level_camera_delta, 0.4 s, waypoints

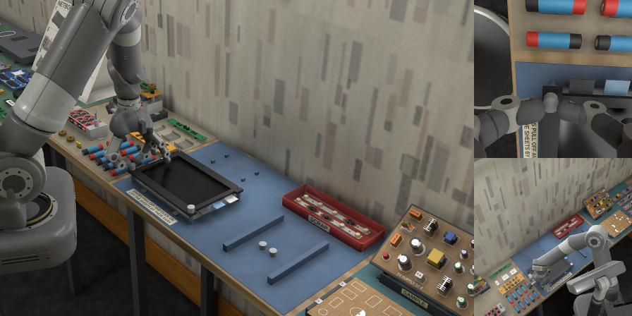R -261 840 1400, 0 100 -1, 74 0 68, 11, tips 0 -20 158, 30 94 177, 0 14 160, -30 95 176. Base. Camera 899, 2 50 86, 100 -3 0

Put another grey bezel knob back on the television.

R500514500500500500489t500517489i500505497m500474482r500505498 B500500500
